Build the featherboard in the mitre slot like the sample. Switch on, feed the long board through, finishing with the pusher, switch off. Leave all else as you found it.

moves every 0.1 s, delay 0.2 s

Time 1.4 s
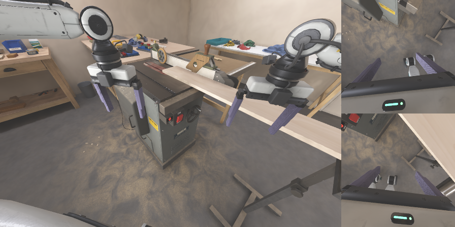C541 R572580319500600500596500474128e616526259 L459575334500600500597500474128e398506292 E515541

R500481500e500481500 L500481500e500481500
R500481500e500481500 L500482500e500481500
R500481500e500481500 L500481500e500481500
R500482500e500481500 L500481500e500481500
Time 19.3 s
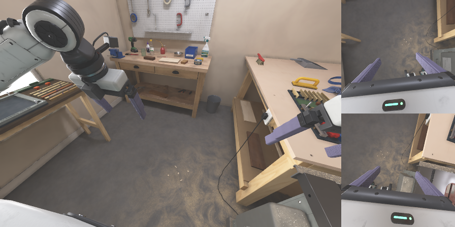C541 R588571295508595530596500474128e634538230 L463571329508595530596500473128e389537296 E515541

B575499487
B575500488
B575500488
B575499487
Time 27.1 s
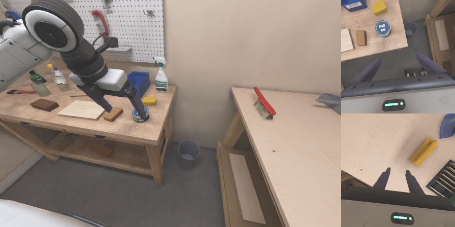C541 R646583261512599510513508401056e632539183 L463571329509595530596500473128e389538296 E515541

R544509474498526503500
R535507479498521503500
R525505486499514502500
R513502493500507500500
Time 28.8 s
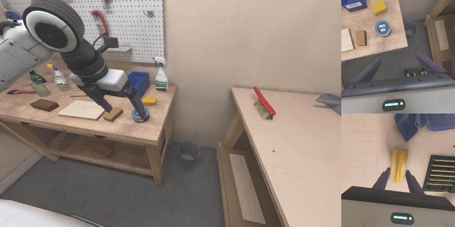C541 R672597239500600500464500407056e630538177 L463571329508595530596500473128e389538296 E515541

R500519500
R500511500
hold
R500500500
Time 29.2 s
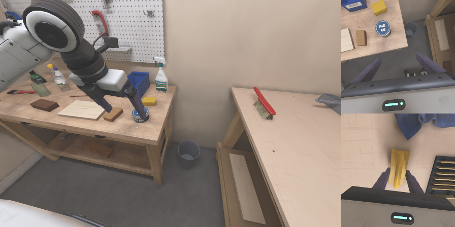C541 R672608239500600500464500407056e630538177 L463571329508595530596500473128e389538296 E515541

hold
R500500500500499500494
hold
R500500500500500500500
hold
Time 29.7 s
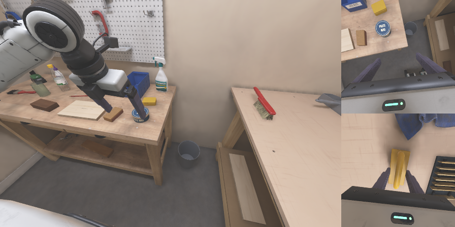C541 R672608239500600500465500406056e630538177 L463571329508595530596500473128e389538296 E515541

hold
R500500500500500500494
hold
R500500500500500500494
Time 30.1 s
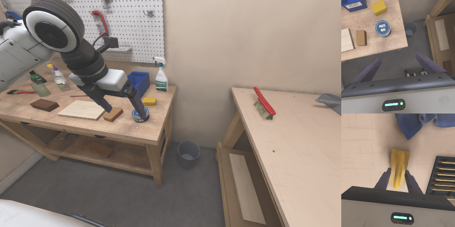C541 R672608239500600500465500406044e630538177 L463571329508595530596500473128e389538296 E515541

hold
R500500500500500500494
hold
R500500500500500500494
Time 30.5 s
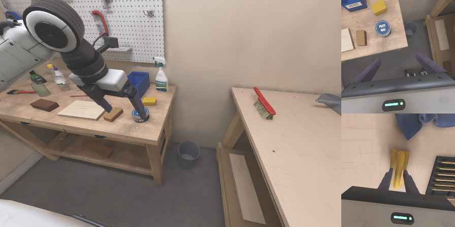C541 R672608239500600500465500406032e630538177 L463571329508595530596500473128e389538296 E515541

hold
R500500500500500500494
hold
R500500500500500500494
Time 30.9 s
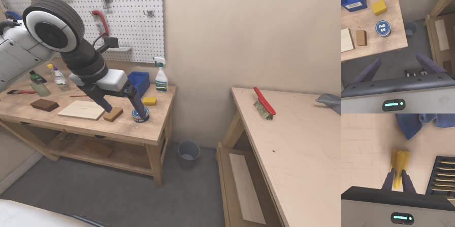C541 R672608239500600500465500406021e630538177 L463571329508595530596500473128e389538296 E515541

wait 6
R500498500
R500488500
R500477501
R500472501
R498472501
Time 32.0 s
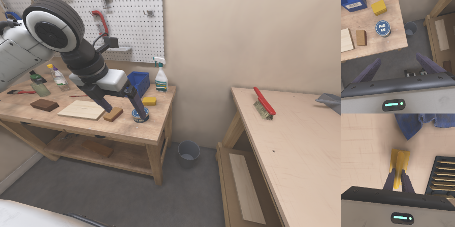C541 R672607239500600500465500406021e630538177 L463571329508595530596500473128e389538296 E515541

R491477502
R482483505e500503499
R470490509
R460497512
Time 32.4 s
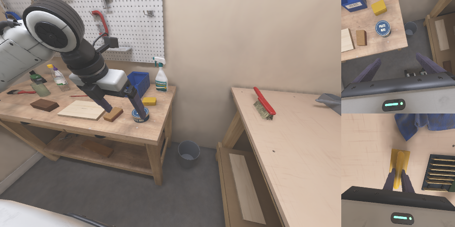C541 R670595240500600500465500406021e630538177 L463571329508595530596500473128e389538296 E515541

R455500512
R454500513
R454500513
R455500513
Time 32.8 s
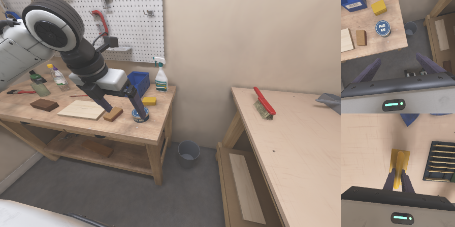C541 R654592244501600500465500406021e629538175 L463571329508595530596500473128e389537296 E515541

R455499514
R455500514
R458502512
R463504510
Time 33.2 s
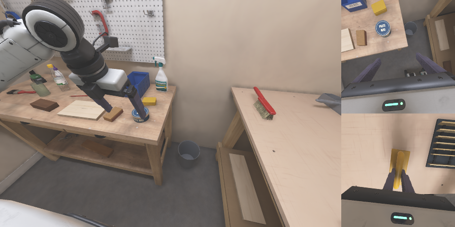C541 R637592249501600500465500406021e630538176 L463571329508595530596500473128e389537296 E515541

R475508507
R487513504
R495518502
R498521501
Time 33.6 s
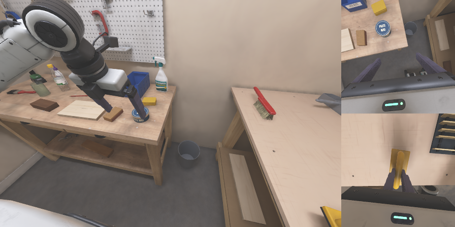C541 R619594254501600500465500406021e632538181 L463571329508595530596500473128e389537296 E515541

R500521500e500502498
R501519500e500504498
R500514500e500502499
R500509499
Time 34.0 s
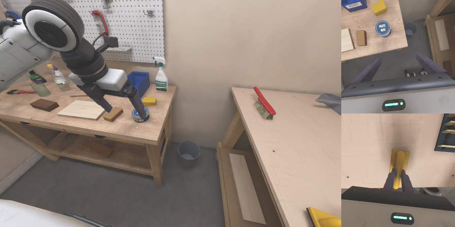C541 R617602255500600500465500406021e632539181 L463571329508595530596500473128e389537296 E515541

R500504500
hold
R500500500
hold
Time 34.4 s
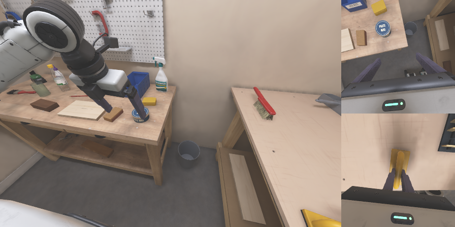C541 R618608254500600500465500406021e632539181 L463571329508595530596500473128e389538296 E515541

hold
R500501500500500500535
hold
hold
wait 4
